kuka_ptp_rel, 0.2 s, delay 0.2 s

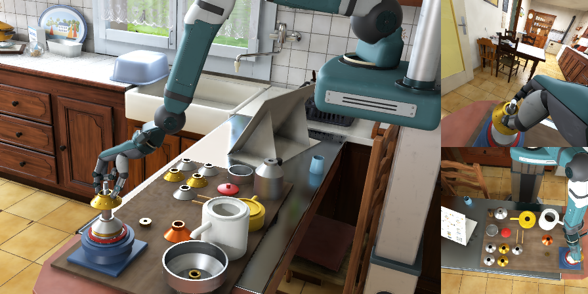R joints -31 71 92 -28 41, 580 349 194, 0 47 -89, 100 -2 -1, 18, tips 16 23 124, 15 69 125, 6 44 66. Torso joints 980. Camera -49 1162 750, 35 -85 -39, -91 -40 6

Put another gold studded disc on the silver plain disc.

PTP_REL {A1 0.01, A2 2.94, A3 -2.56, A4 -0.39, A5 0.00}
GRIP(3.3)
SET_thumb({thumb_x -0.2, thumb_y 1.6, thumb_z -0.2})
SET_index({index_x 0.5, index_y -2.4, index_z -0.1})
